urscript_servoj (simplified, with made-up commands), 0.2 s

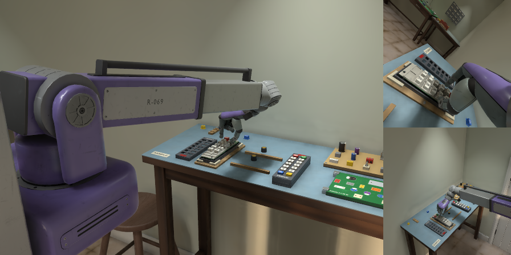R joints 8 79 247 49 -84 -106, 762 47 61, 9 19 -98, 3 98 19, 13, tips 15 25 122, 15 70 123, 6 36 87, -8 31 78, -18 32 70. Torso joints 681. Base. Camera -360 -571 559, 78 53 -34, 55 -83 -3
servoj([0.1425, 1.3754, 0.247, 0.8528, -1.4595, -1.8437])
rq_move(219)
set_thumb([0.015, 0.025, 0.122])
set_index([0.015, 0.070, 0.123])
set_middle([0.006, 0.036, 0.087])
set_ring([-0.008, 0.031, 0.078])
set_little([-0.018, 0.032, 0.070])
set_torso([0.681])
set_base([0.000, 0.000, 0.0000])

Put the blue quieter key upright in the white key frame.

rq_move(220)
set_thumb([0.016, 0.025, 0.122])
set_little([-0.018, 0.032, 0.071])
set_base([0.022, 0.000, 0.0000])
